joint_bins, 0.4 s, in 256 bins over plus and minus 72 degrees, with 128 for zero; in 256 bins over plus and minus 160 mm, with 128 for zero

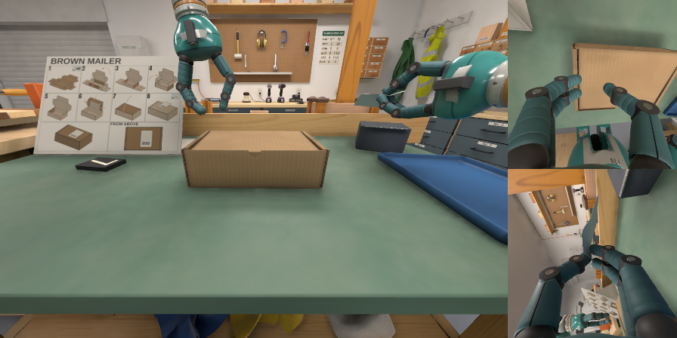R joints 23 45 3 125 -155 39 29, 581 -282 1008, 96 25 -11, -13 6 -99, 0, tips 0 -9 145, 12 4 146, -12 5 146. L joints 99 39 -53 67 -92 102 -42, 584 91 989, -6 -14 -99, 0 -99 14, 31, tips 0 25 146, 12 -24 147, -12 -24 147. Torso joints 439. Base. Head 0 24. Camera 196 0 1012, 91 0 -41, 0 -100 0

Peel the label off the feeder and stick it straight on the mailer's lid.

132 115 114 140 124 137 121 0 128 128 128 128 128 128 128 128 128 128 128 128 128 128 128 128 65 128 128 128 128 128 128 128 128 128 128 128 128 128 128 128
